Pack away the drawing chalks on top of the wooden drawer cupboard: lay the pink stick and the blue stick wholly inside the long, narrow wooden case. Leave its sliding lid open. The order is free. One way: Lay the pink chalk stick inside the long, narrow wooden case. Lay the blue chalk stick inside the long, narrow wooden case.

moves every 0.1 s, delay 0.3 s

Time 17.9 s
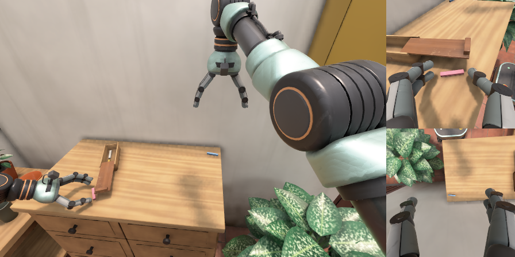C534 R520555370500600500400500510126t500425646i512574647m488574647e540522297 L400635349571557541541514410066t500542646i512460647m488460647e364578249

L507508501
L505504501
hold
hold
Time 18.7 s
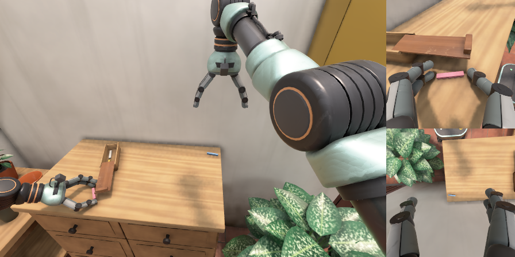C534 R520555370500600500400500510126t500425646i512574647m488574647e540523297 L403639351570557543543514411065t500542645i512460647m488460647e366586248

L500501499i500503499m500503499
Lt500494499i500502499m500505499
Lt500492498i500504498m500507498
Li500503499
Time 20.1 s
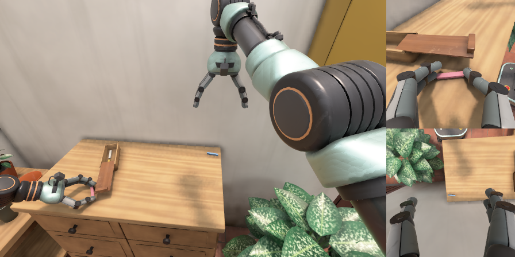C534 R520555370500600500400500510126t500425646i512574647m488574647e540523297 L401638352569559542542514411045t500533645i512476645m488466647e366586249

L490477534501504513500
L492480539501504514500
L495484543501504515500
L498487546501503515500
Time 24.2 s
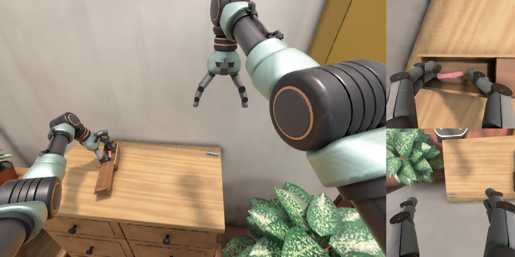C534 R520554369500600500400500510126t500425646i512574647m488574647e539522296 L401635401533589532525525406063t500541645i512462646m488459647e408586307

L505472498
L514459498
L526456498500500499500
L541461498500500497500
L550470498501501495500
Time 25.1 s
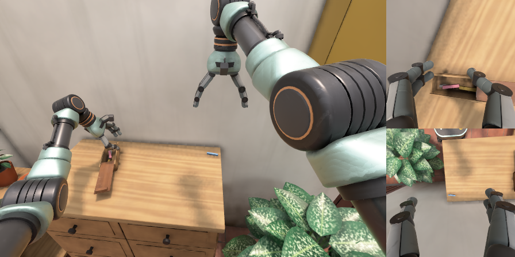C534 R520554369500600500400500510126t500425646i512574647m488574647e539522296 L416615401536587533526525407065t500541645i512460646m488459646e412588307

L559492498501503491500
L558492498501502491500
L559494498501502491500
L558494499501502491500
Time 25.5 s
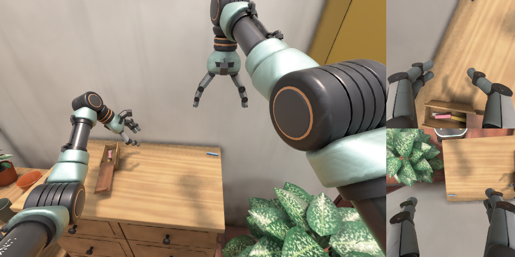C534 R520554369500600500400500510126t500425646i512574647m488574647e539522296 L439610401547582533526523406065t500541645i512460646m488459646e421593308

L558494499500502491500
L559494498500502491500
L559495498501502492500
L558496498501502492500
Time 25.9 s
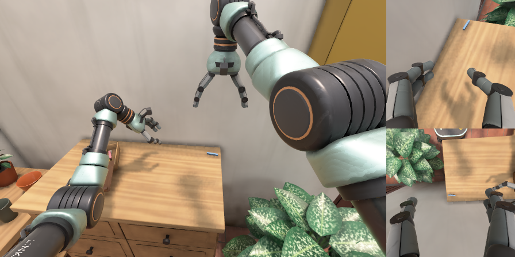C534 R520555369500600500400500510126t500425646i512574647m488574647e539522296 L463608401557575532526521406065t500541645i512460646m488459646e431596309

L558496499501502491500
L558496499501502491500
L558497498501502492500
L557498498500502492500
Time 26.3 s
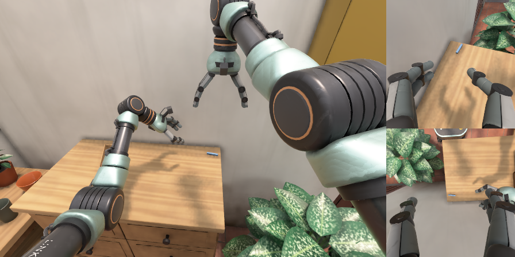C534 R520555369500600500400500510126t500425646i512574647m488574647e539522296 L487606400567568531525518405065t500541645i512460646m488459646e443597309

L554498498500502493500
L548498498
L538498498501500498500
L525498498
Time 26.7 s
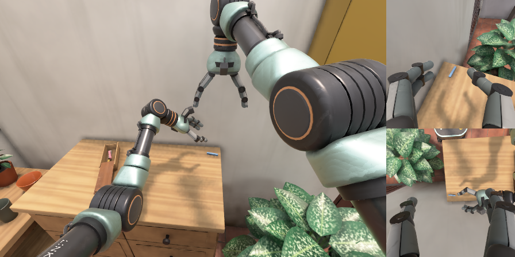C534 R520554369500600500400500510126t500425646i512574647m488574647e539522296 L511605400575559529525516404065t500541645i512460646m488459646e455595308

L513498499500500499500
hold
hold
hold
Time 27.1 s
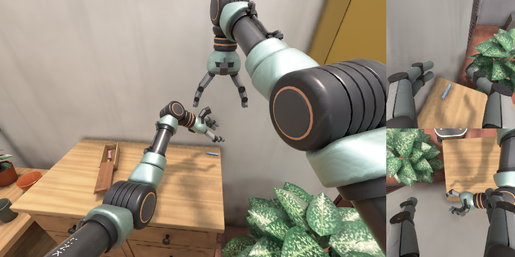C534 R520554369500600500400500510126t500425646i512574647m488574647e539522296 L527605400578556529524515404065t500541645i512460646m488459646e463591308

hold
L500499498
L499499498
hold
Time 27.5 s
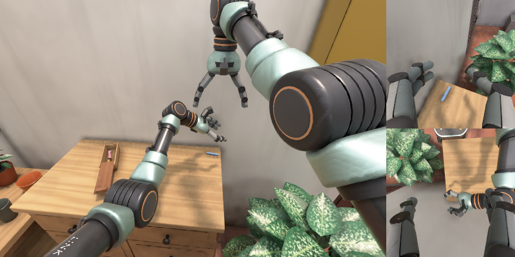C534 R520554369500600500400500510126t500425646i512574647m488574647e539522296 L528605400578556528524514404065t500541645i512460646m488459646e464590308

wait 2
R501502497e501502500 L500501498
R501507497e501508500 L500507498e500506501
R501515496e501516500 L500515498e500513501
R501523496e500519499 L500523499e500520501
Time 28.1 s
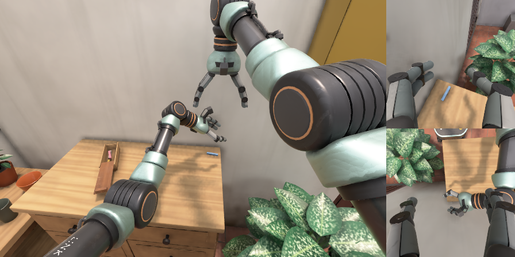C534 R520555369500600500400500510126t500425646i512574647m488574647e539522296 L528605400578556528524514404065t500541645i512460646m488459646e463591308

R501529497e500523500 L500527499e499522501
R500527497e500526501 L500525499e499522501
R500525497e500529503 L500524498e500522501
R500523497e501527502 L500522499e500521501
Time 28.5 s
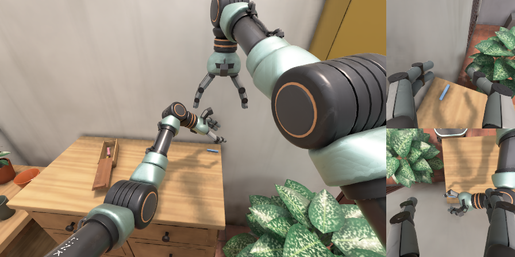C534 R520555369500600500400500510126t500425646i512574647m488574647e539519295 L528606400578556528524514404065t500541645i512460646m488459646e463590308

R501523496e501527502 L500523498e500522501
R501523496e501527502 L500522498e500522501
R501520497e501525502 L500519498e500520502
R501514497e501527505 L500512499e500515502
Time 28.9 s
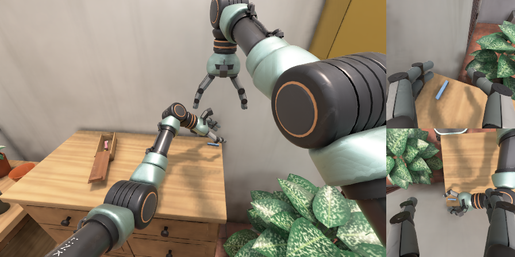C534 R520556370500600500400500510126t500425646i512574647m488574647e539519295 L528606400578556528524515404065t500541645i512460646m488459646e463590308

L500504499
hold
hold
R500500497
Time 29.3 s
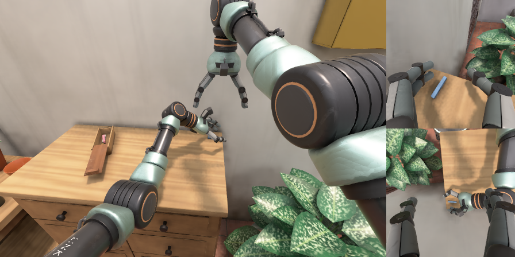C534 R520554369500600500400500510126t500425646i512574647m488574647e539520295 L528605400578556528524514404065t500541645i512460646m488459646e463590308

hold
L501501499
L505506499498501499500
L509511498497501499500
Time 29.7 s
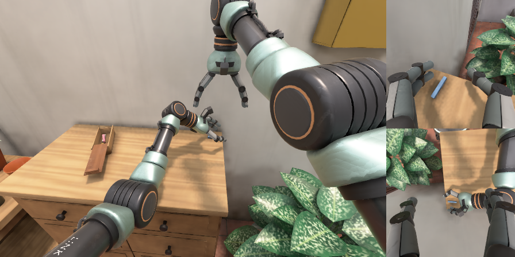C534 R520554369500600500400500510126t500425646i512574647m488574647e539522296 L528605400578556528524515404065t500541645i512460646m488459646e463590308

L508515498496501499500
L506516498497501499500
L502513499
L500509498
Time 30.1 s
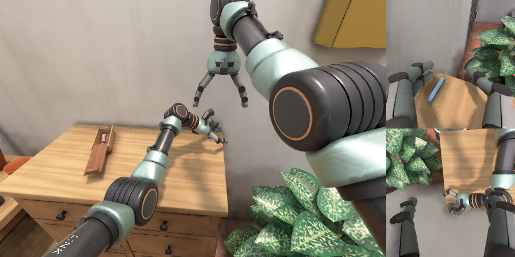C534 R520554369500600500400500510126t500425646i512574647m488574647e539522296 L530608400579556526523511403065t500541645i512460646m488459646e464589309

L499504495
L500501491
L499499486
L498498483
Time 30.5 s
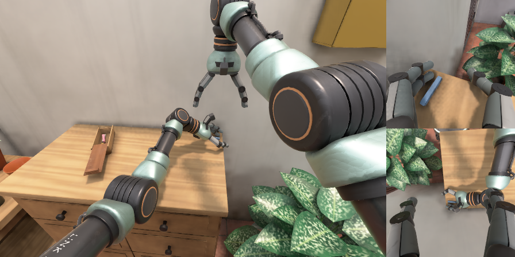C534 R520554369500600500400500510126t500425646i512574647m488574647e539522296 L531613400580556524523509403065t500541645i512460646m488459646e464588309

L496499482
L494499483
L491499484
L490499486
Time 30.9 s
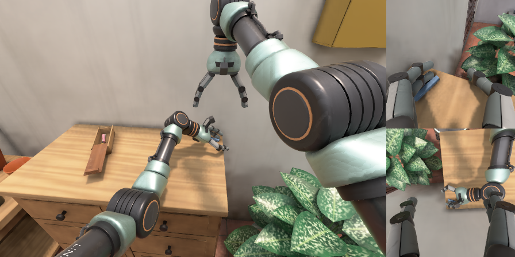C534 R520554369500600500400500510126t500425646i512574647m488574647e539522297 L531613395579556524523509403065t500541645i512460646m488459646e464595306

L491499490
L495498493
L500494497
L502490500
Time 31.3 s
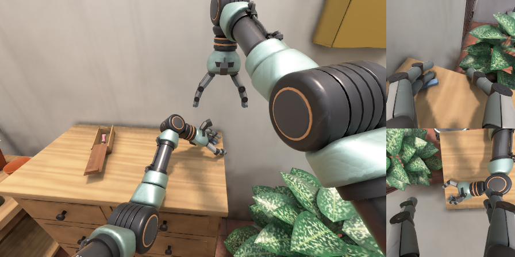C534 R520554369500600500400500510126t500425646i512574647m488574647e539522297 L527613389579556524523509403065t500541645i512460646m488459646e464603301

L499489504501501500500
L494492508502501501500
L488495515502500501500
L484495519503500501500
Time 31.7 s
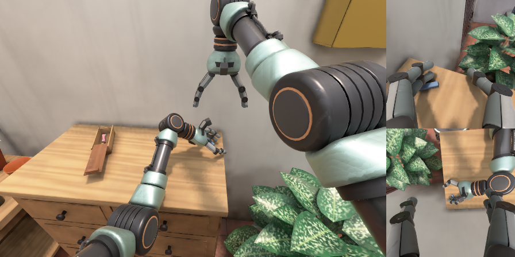C534 R520554369500600500400500510126t500425646i512574647m488574647e539523297 L527611389580556524523509403065t500541645i512460646m488459646e464604300

L482497521503500501500
L484498519
L487499515502499500500
L492499509
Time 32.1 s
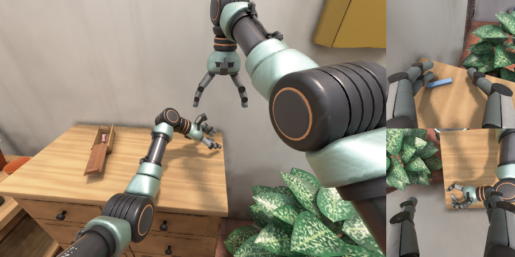C534 R520554369500600500400500510126t500425646i512574647m488574647e539522297 L522609395579556525522513403065t500541645i512460646m488459646e461599305

L497499503
L499498500
hold
hold
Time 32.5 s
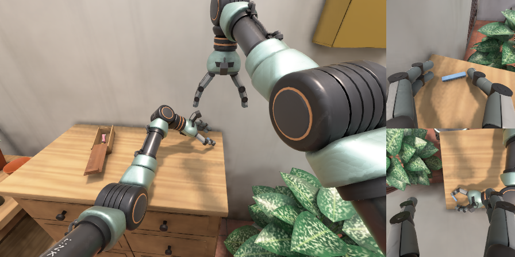C534 R520554369500600500400500510126t500425646i512574647m488574647e539522296 L517609401579555527522515404065t500541645i512460646m488459646e457594308

L504502496500497501500
L506504493500493501500
L506506493500490500500
L502508495500490500500
L501509497500493500500
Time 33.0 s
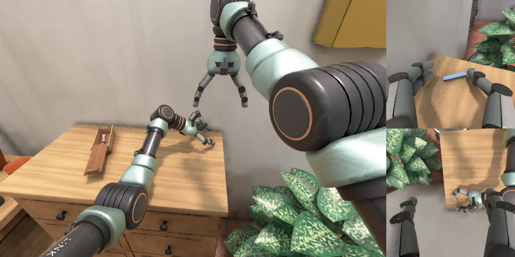C534 R520554369500600500400500510126t500425646i512574647m488574647e539522296 L517610401578556528524515404065t500541645i512460646m488459646e457594308

L500509499
L500505499
L500502499
Lt500501500
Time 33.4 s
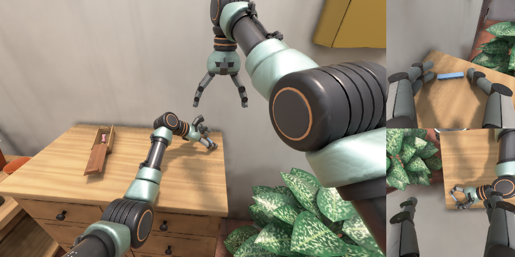C534 R520554369500600500400500510126t500425646i512574647m488574647e539522297 L519613400574556537535515408065t500541645i512460646m488459646e460602303

hold
Lt500496500i500504500m500504500
Lt500488500i500512500m500512500
Lm500512500
Lt500497500i500502500m500502500
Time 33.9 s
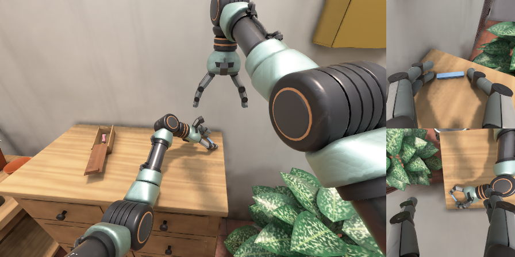C534 R520554370500600500400500510126t500425646i512574647m488574647e539523297 L519614400574556538536515408064t500541645i512460646m488459646e461603303

Lt500496499i500501499m500503499
Lt500493498i500503499m500506498
Lm500507499
Lt500491499i500505500m500509499
Lm500510499
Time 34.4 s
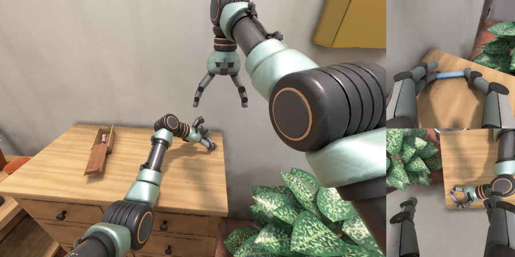C534 R520554370500600500400500510126t500425646i512574647m488574647e539523297 L519614400574556538536515408051t500534645i512468646m488465647e461603302

hold
Lt500492499i500502500m500511499
L499499499m500512499
L499489499
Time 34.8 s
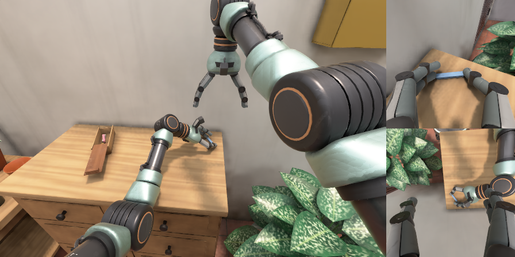C534 R520554370500600500400500510126t500425646i512574647m488574647e539523297 L519614400574556538536515408046t500532645i512474646m488465646e461603302

L500475500
L501457499
L497450498500501501500
L481462495496504505500
L463481493492508509500
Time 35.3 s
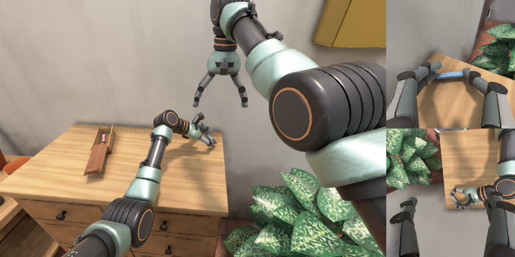C534 R520555369500600500400500510126t500425646i512574647m488574647e539523296 L519608400574556538536515408045t500532645i512475646m488465647e461601303

L449490492491509511500
L445490493492508511500
L445489495495505509500
L445488497497503508500
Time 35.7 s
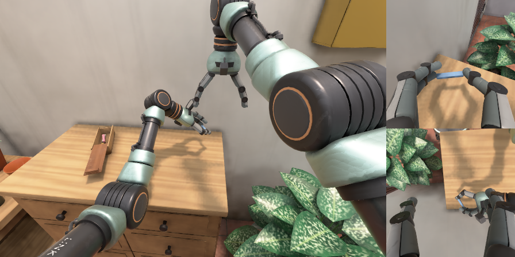C534 R520554369500600500400500510126t500425646i512574647m488574647e539522297 L509596398571564529528511405045t500532645i512475646m488465647e457593309

L443489498498502508500
L444490500500501507500
L443490501501500507500
L445491502502500506500
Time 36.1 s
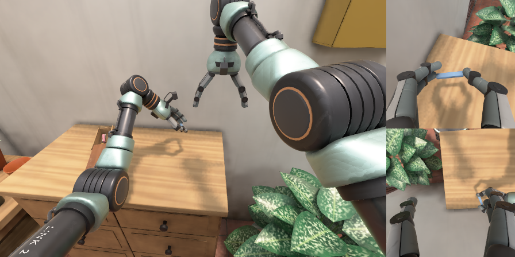C534 R520554369500600500400500510126t500425646i512574647m488574647e539522296 L486592396564575520521508403045t500532645i512475646m488465647e445586314

L445493503503499506500
L444495503504498507500
L444496503505498507500
L444497503505498507500
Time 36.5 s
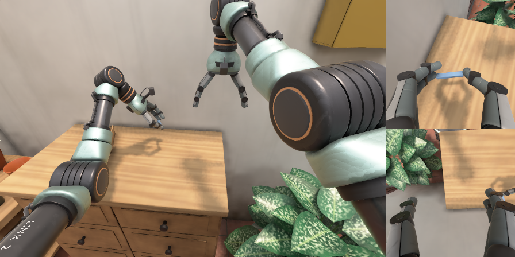C534 R520554369500600500400500510126t500425646i512574647m488574647e539522296 L463589397557580521520511403045t500532645i512475646m488465647e434581315

L444500503505498507500
L445501502505498507500
L444503501504499507500
L444505500504499507500
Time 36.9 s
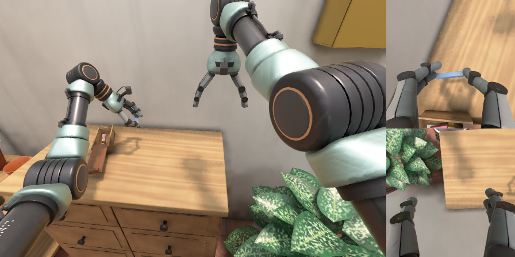C534 R520554369500600500400500510126t500425646i512574647m488574647e539522297 L439588399549583527521519404045t500532645i512475646m488465647e423578314

L445507497503500507500
L447510495502500507500
L450511493500501506500
L458511491500501505500
